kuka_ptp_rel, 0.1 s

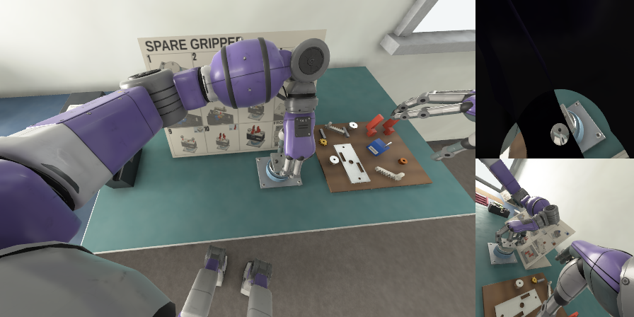R joints 41 46 20 109 96 -93 -39, 442 -291 1026, 17 30 -94, 47 82 34, 96, tips 15 -12 123, 21 106 124, 4 106 125, -13 107 122. L joints 93 13 -73 88 103 -98 -85, 375 -49 917, 1 -1 -100, 94 33 1, 51, tips 15 -13 124, 24 -79 125, 6 -79 125, -11 -43 56. Torso joints 427. Base. Head 15 61. Camera 151 17 1291, 47 13 -87, 26 -97 0

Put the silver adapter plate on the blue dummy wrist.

L: PTP_REL {A1 -0.17, A2 -0.02, A3 -0.11, A4 0.00, A5 -0.17, A6 0.14, A7 -0.05}
L: GRIP(36.0)
